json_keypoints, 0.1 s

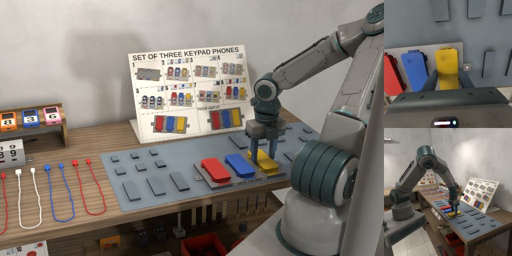R 361 -270 35, 0 -1 -100, -47 -88 1, 49. Base. Camera -242 778 716, 58 -68 -44, -76 -65 2
{"arm": {"points": [361.0, -268.7, 155.5, 377.2, -239.7, 35.1, 344.3, -300.8, 35.9]}, "base": [0.0, 0.0, 0.000]}

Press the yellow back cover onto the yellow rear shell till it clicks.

{"arm": {"points": [361.0, -269.3, 145.9, 376.0, -242.0, 25.6, 345.4, -298.7, 26.2]}, "base": [0.2, 0.0, 0.000]}
